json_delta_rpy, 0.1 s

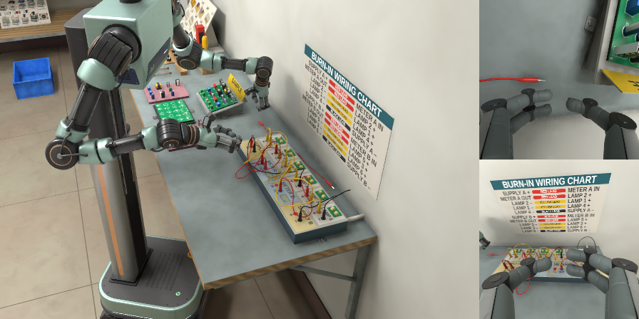R 419 -146 324, 78 54 -32, 57 -82 0, 19, tips 0 -19 130, 12 17 131, -12 17 131. L 385 500 82, -14 29 -95, -61 73 32, 18, tips 0 18 129, 12 -17 131, -12 -17 131. Base. Camera 678 -1438 1197, -16 79 -59, 98 19 0

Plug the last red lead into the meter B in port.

{"left": {"position": {"x": 2.4, "y": -2.6, "z": -2.0}, "rotation": {"roll": 2.4, "pitch": -2.7, "yaw": 7.4}, "grip": 0.15}}
